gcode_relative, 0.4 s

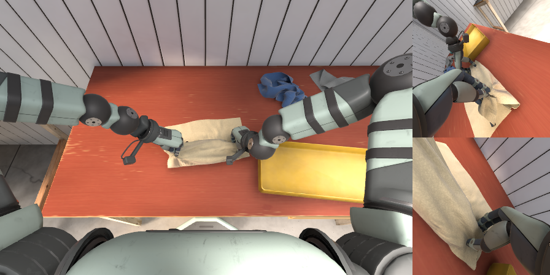R 432 -109 868, 0 0 -100, 97 26 0, 23, tips 13 14 105, 20 50 106, 3 49 106, -11 42 102. L 374 102 935, 0 0 -100, -8 100 0, 0, tips 13 -41 104, 20 -46 107, 3 -40 106, -11 -38 102. Base. Head 0 62. Camera 119 1 1515, 47 0 -88, 0 -100 0

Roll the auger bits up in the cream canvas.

T1 G91 G1 X-0.5 Y0.0 Z-0.2 A0.0 B0.0 C0.0 S6.6
T1 M100 (thumb) 2.1 11.3 -10.2
T1 M100 (index) -0.9 -7.6 -5.0
T1 M100 (middle) 1.2 -5.0 -2.6
T1 M100 (ring) 0.0 -1.9 0.0
